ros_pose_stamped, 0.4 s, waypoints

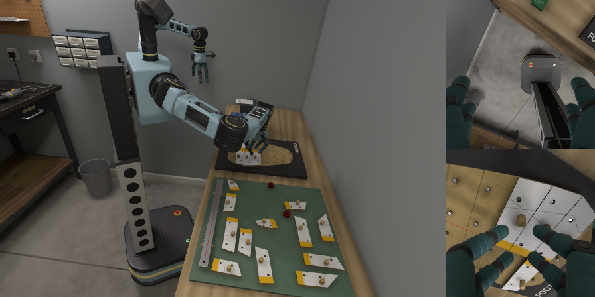R 452 -247 74, 4 19 -98, -100 4 -4, 27, tips 19 -21 132, 19 22 131, -19 16 131, -19 -17 131. L 342 228 293, 0 0 -100, 0 -100 0, 112, tips 19 66 131, 19 -66 131, -19 -66 131, -19 66 131. Base. Camera -98 -1049 678, 36 76 -54, 91 -40 5
right_pose: {position: {x: 0.4518, y: -0.2469, z: 0.0739}, orientation: {x: -0.691, y: 0.716, z: 0.053, w: 0.082}}
right_gripper: {position: 0.0266}
right_thumb: {thumb_x: 0.0185, thumb_y: -0.0211, thumb_z: 0.1316}
right_index: {index_x: 0.0186, index_y: 0.0217, index_z: 0.1313}
right_middle: {middle_x: -0.0186, middle_y: 0.0164, middle_z: 0.1310}
right_ring: {ring_x: -0.0186, ring_y: -0.0166, ring_z: 0.1309}
left_pose: {position: {x: 0.3423, y: 0.2281, z: 0.2928}, orientation: {x: 1.000, y: 0.001, z: -0.001, w: 0.000}}
left_gripper: {position: 0.1117}
left_thumb: {thumb_x: 0.0186, thumb_y: 0.0661, thumb_z: 0.1310}
left_index: {index_x: 0.0186, index_y: -0.0661, index_z: 0.1310}
left_middle: {middle_x: -0.0186, middle_y: -0.0661, middle_z: 0.1310}
left_ring: {ring_x: -0.0186, ring_y: 0.0662, ring_z: 0.1310}
base: {forward: 0.0000, left: 0.0000, turn_left: 0.000}

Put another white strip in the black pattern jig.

right_pose: {position: {x: 0.4168, y: -0.2897, z: 0.1044}, orientation: {x: -0.691, y: 0.716, z: 0.054, w: 0.082}}
right_gripper: {position: 0.0318}
right_thumb: {thumb_x: 0.0185, thumb_y: -0.0247, thumb_z: 0.1306}
right_index: {index_x: 0.0186, index_y: 0.0236, index_z: 0.1312}
right_middle: {middle_x: -0.0186, middle_y: 0.0237, middle_z: 0.1308}
right_ring: {ring_x: -0.0186, ring_y: -0.0230, ring_z: 0.1308}
left_pose: {position: {x: 0.3422, y: 0.2276, z: 0.2929}, orientation: {x: 1.000, y: 0.001, z: 0.000, w: 0.000}}
base: {forward: -0.0001, left: -0.0001, turn_left: 0.000}
